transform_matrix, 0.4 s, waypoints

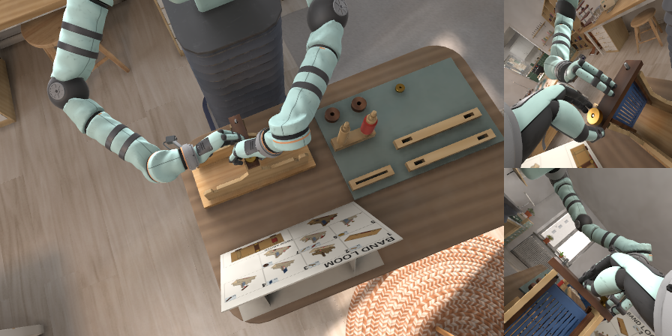R 439 -109 225, 0 72 -69, -1 69 72, 0, tips 11 45 100, 19 47 107, 2 51 110. L 502 -94 238, 0 0 -100, 30 96 0, 39, tips 13 -14 105, 17 -66 105, 4 -65 106. Base. Camera 822 -116 1117, -32 2 -95, 36 93 -10
right matrix: -1.000 -0.008 -0.003 0.439 -0.008 0.693 0.721 -0.109 -0.004 0.721 -0.693 0.225; gripper: 0.000; thumb: 0.011 0.045 0.100; index: 0.019 0.047 0.107; middle: 0.002 0.051 0.110
left matrix: -0.955 0.295 0.003 0.502 0.295 0.955 -0.003 -0.094 -0.004 -0.002 -1.000 0.238; gripper: 0.039; thumb: 0.013 -0.014 0.105; index: 0.017 -0.066 0.105; middle: 0.004 -0.065 0.106
base: 0.000 0.000 0.000

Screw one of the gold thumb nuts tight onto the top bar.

right matrix: -1.000 -0.002 -0.004 0.440 -0.004 0.706 0.708 -0.108 0.001 0.708 -0.706 0.215; thumb: 0.013 0.041 0.102; index: 0.017 0.038 0.103; middle: 0.003 0.038 0.104
left matrix: -0.993 -0.122 -0.001 0.498 -0.122 0.993 -0.006 -0.094 0.002 -0.006 -1.000 0.237; gripper: 0.038; thumb: 0.013 -0.013 0.105; index: 0.018 -0.065 0.105
